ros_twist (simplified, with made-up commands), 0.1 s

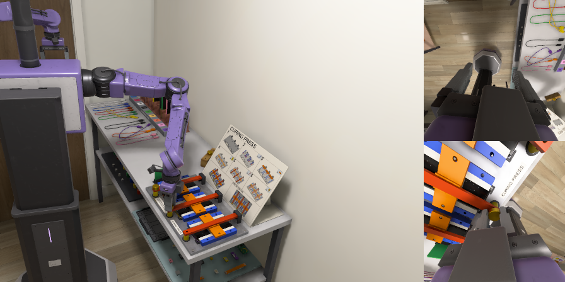R -273 -450 52, 0 0 -100, -81 58 0, 26. L 515 -45 374, 0 0 -100, 0 -100 0, 94. Base. Camera -1299 -196 923, 82 -32 -48, -32 -94 9

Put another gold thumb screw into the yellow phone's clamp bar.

right_twist: {linear: {x: 0.000, y: 0.000, z: 0.000}, angular: {x: 0.00, y: 0.00, z: -2.02}}
right_gripper: {position: 0.000}
left_twist: {linear: {x: 0.000, y: 0.000, z: 0.000}, angular: {x: 0.00, y: 0.00, z: 0.00}}
left_gripper: {position: 0.094}
cmd_vel: {linear: {x: 0.000, y: 0.000}, angular: {z: 0.00}}
